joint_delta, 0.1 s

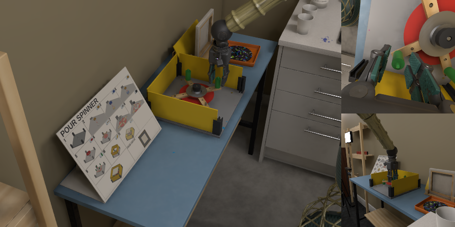R joints 150 6 14 103 -16 -50 111, 728 -145 97, 0 0 -100, 100 -1 0, 40. Torso joints 460. Base. Camera 331 1327 1173, 30 -71 -64, -92 -38 -1

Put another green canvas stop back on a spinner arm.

R503500500499501496499500
